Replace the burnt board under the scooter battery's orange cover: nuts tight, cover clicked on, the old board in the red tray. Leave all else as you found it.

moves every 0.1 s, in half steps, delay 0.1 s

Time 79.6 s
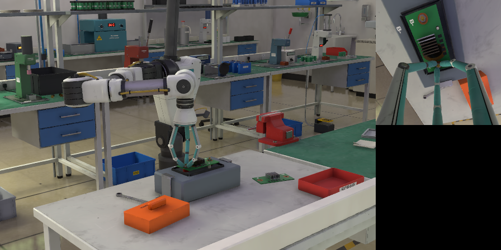C513 R494637691500600500508500400010t500489699i509506699m488503699e405571688

R499500502499350502500
R499500502499350502500t501503499m501501500
R499500502500358500500t501504498
R499500502500394500500
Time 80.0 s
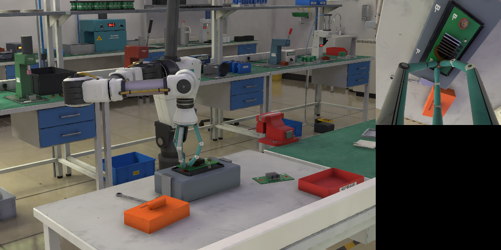C513 R494637691500600500577500437010t500489699i509506699m488503699e405570688

hold
hold
hold
hold
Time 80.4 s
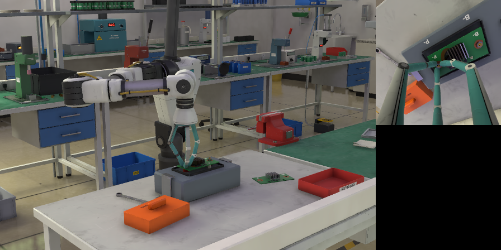C513 R493637691500600500595500468010t500489698i509506699m488503699e405571688

hold
Rt500503499i496495498
R501500503500508500500t500501500i499498500
R501500503500546500500t500499500i501500500m499500500
R501500503500590500500t500499500i501501500m498501500
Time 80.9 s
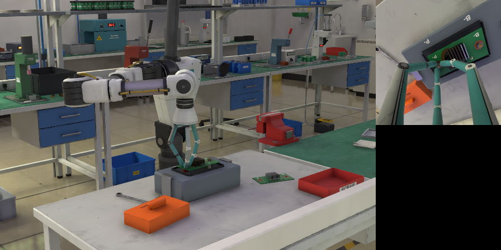C513 R493637691500600500595500468010t500489698i509506699m488503699e405571688

R501500503500626500500t500498500i502501500
R501498503500644500500t500498500i502502500m497501500e496498502
R501498503500650500500
R501498503500652500500
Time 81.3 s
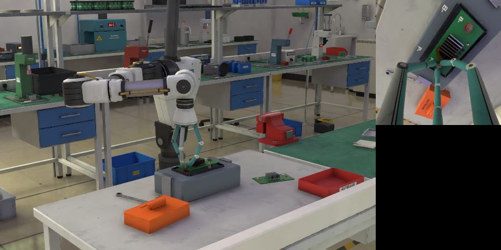C513 R493637691500600500565500424014t500487699i512506699m487505698e405571688

R499498502500652500500i501502501
R499498502500650500500
R499498502500650500500e493496503
R501500503500650500500
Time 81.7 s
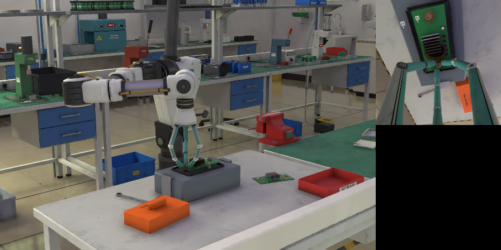C513 R493637691500600500479500402017t500486698i513507699m485505699e405571688

R501500503500650500500
R501500503500650500500
R501500503500650500500
R498500503500650500500
